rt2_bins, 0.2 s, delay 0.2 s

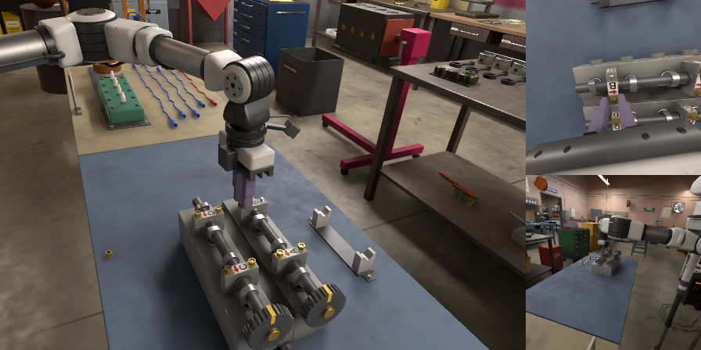R 708 -295 127, 0 1 -100, -10 -100 -1, 17. Base. Camera 357 -744 530, 56 64 -52, 77 -63 6

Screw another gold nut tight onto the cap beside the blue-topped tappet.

0 128 128 128 128 128 212 215 128 128 128
